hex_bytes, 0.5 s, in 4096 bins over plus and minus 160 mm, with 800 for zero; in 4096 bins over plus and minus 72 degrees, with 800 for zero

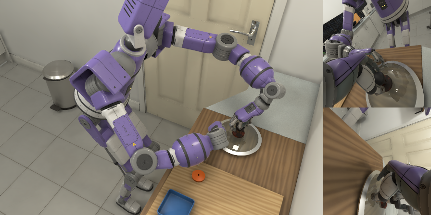R 270 1067 835, 57 80 21, -35 0 94, 26, tips 12 18 124, 14 76 125, 6 43 73, -10 40 65. L 344 1014 860, 0 100 0, 96 0 29, 48, tips 15 -15 125, 24 -79 126, 6 -78 125, -10 -40 66. Base. Camera 1098, 0 72 69, 100 0 0

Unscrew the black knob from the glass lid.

800800800800800800BC1800800800800800800800800800800800800800800800800800800A148007D27F480088E8007F587A800800800800800800800
